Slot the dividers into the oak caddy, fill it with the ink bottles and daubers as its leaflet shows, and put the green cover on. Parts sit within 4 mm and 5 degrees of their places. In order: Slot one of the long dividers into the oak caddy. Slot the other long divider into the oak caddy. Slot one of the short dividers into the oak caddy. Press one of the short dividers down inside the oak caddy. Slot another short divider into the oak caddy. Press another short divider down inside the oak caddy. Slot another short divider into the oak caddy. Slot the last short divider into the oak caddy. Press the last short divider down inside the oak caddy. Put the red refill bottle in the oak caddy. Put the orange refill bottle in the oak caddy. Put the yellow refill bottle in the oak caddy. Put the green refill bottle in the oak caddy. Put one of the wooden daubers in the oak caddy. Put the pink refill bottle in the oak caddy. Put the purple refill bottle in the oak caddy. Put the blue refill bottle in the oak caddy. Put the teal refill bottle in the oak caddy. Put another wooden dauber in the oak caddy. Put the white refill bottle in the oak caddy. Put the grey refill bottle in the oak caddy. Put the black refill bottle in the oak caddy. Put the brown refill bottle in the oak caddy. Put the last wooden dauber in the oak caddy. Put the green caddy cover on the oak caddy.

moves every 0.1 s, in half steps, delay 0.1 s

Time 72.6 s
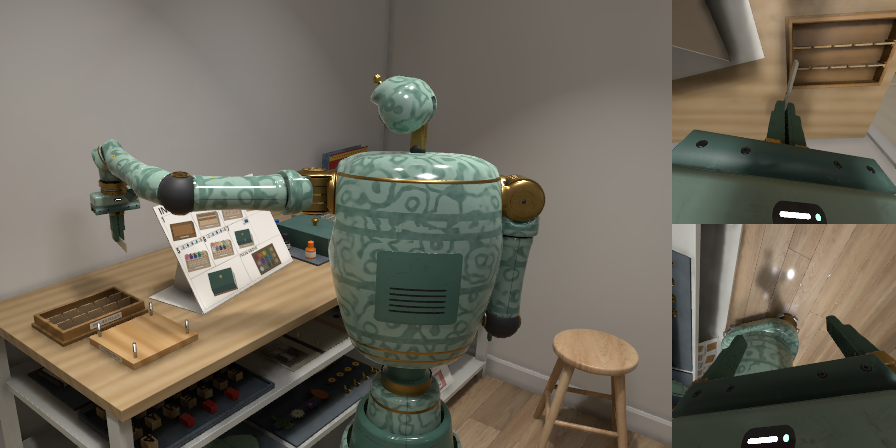C519 R607730663501600500600499494110e606676591 L360640619499600502421500439002e416592571

L500574437497472499500
L503572451499478498500
L503564471499486498500
L501552487499494498500e505526496
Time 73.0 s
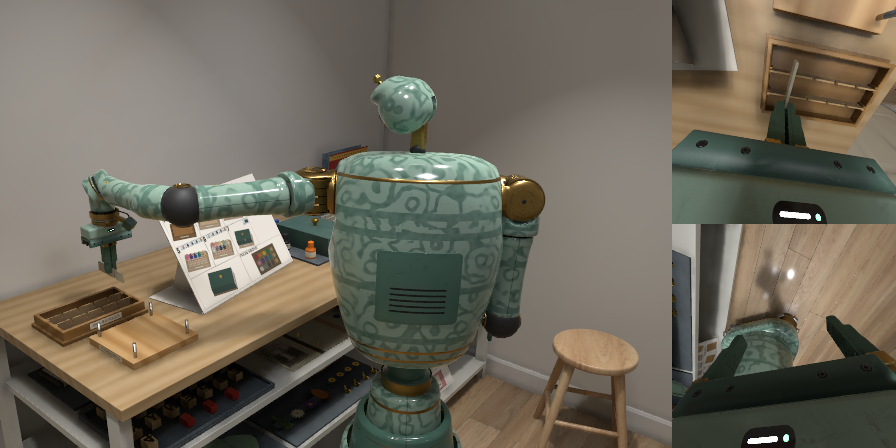C519 R607730663501600500600499494110e607676591 L360658604501600500437501423002e419598564

L501538493
L501522497500498500500
L500508500
hold
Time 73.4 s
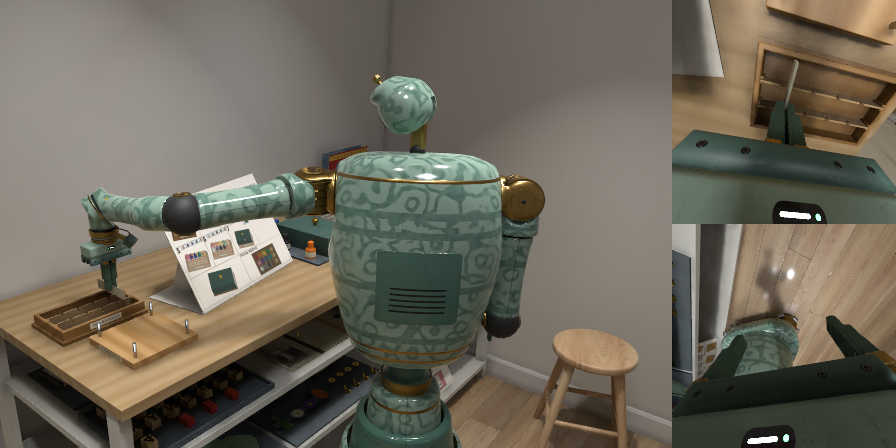C519 R607730663501600500600499494110e606676591 L360666603501600500438501421002e419601564

hold
L500508500499502503500
L500516500
L501522502
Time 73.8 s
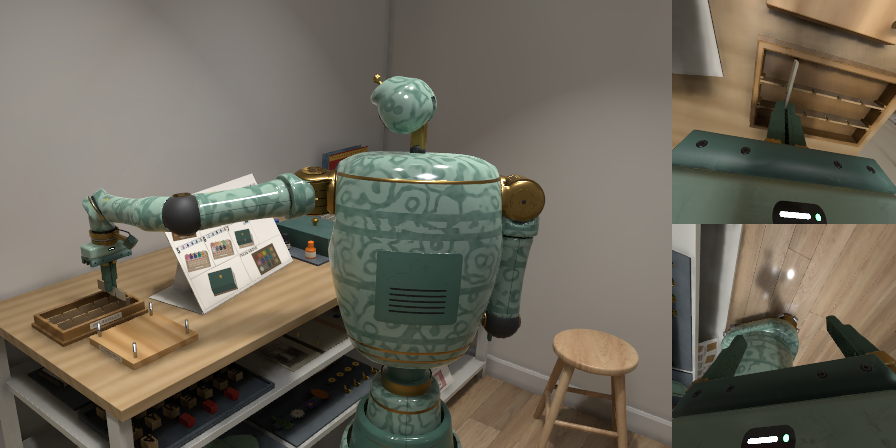C519 R607730663501600500600499494110e606676591 L360667603500600499438500422002e420602564

L500526500
L500528500
L500528500
L498528501
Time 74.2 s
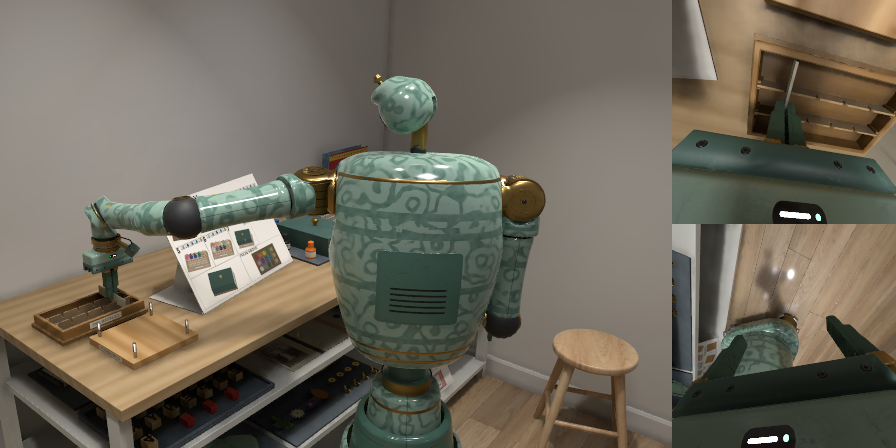C519 R607730663501600500600499494110e606676591 L360672603499600500438499422002e420604564

L498522501
hold
L498512501
hold
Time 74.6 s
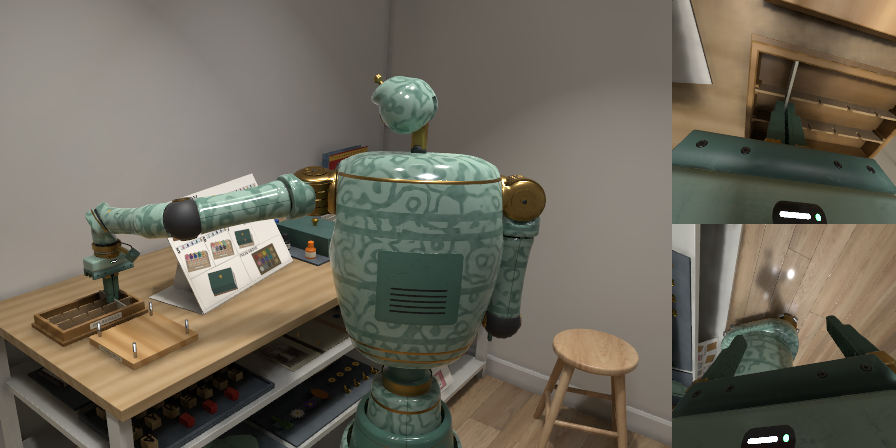C519 R607730663501600500600499494110e606676591 L360675603501600499438499422002e419605566

hold
L498506501503500501512
hold
hold
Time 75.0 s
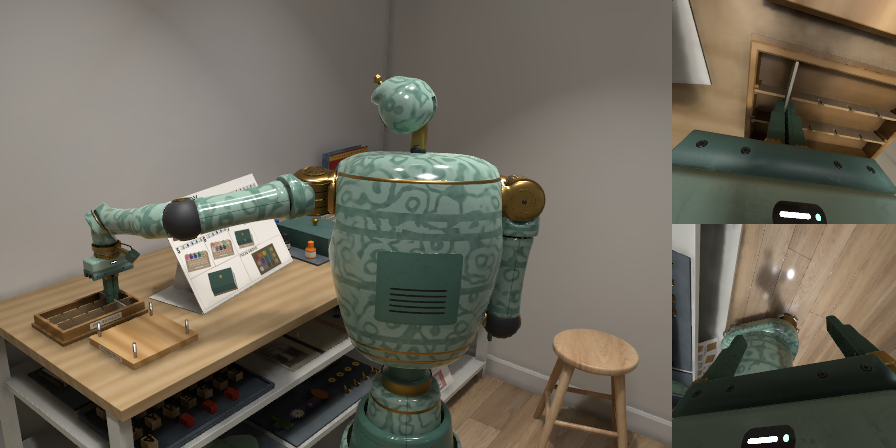C519 R607730663501600500600499494110e606676591 L360675603501600499437500422014e419605566

hold
L500496500501500502500
L500488500
L500480500e504500494
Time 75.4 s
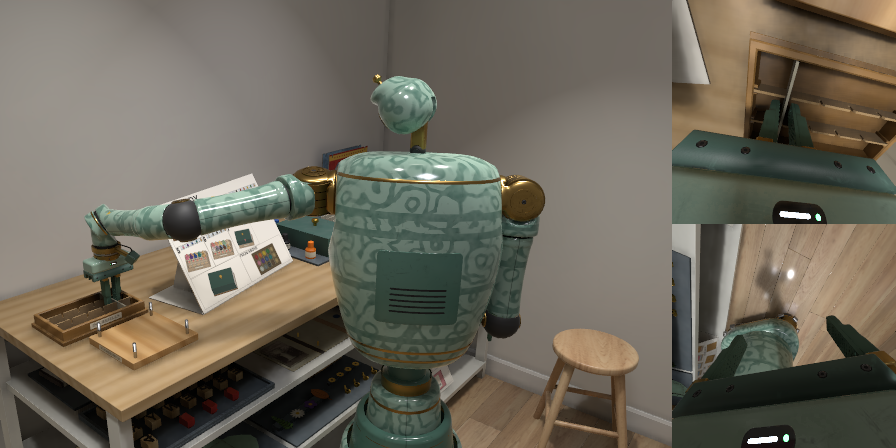C519 R607730663501600500600499494110e606676591 L360675603500600499438500422014e419605565

L501470502
L496466506
L485476517
L476490530
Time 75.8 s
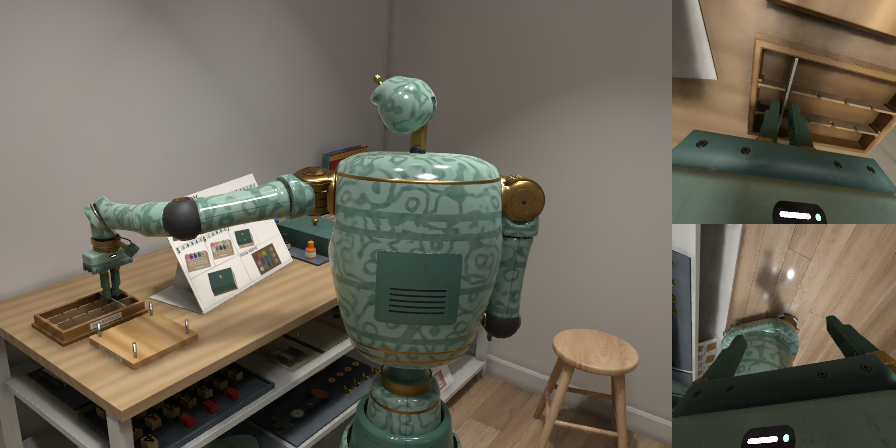C519 R607730663501600500600499494110e606676591 L359669604500600500438500422014e418603567

L475500534
L478504531
L484508520
L493514509
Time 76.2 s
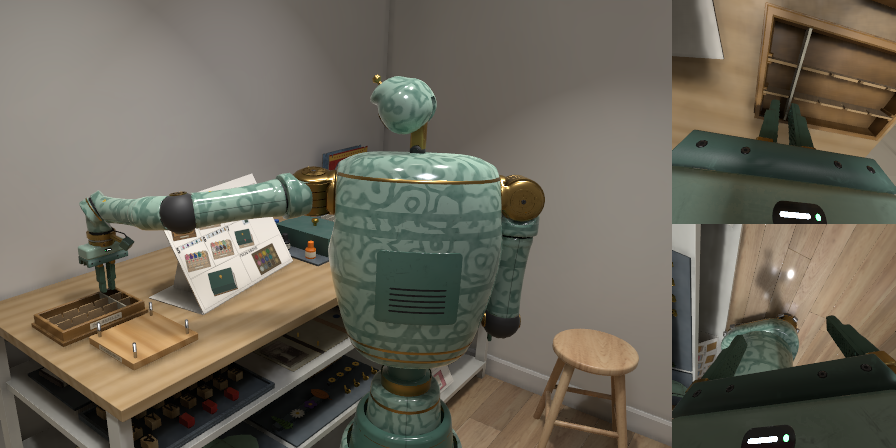C519 R607730663501600500600499494110e606676591 L354669610500600500438500422014e415603574

L499516503
L500514500
L500508500
hold
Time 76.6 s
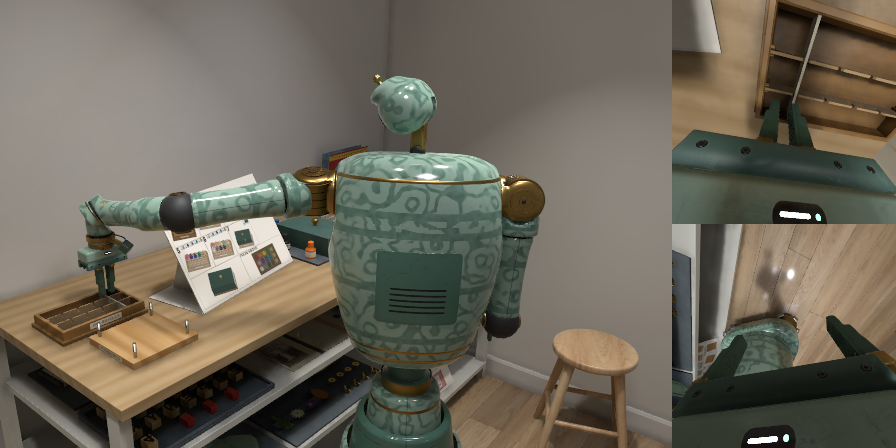C519 R607730663501600500600499494110e606676591 L353672612500600499438500422014e415604576

hold
L499494498
L499480498
L500454500
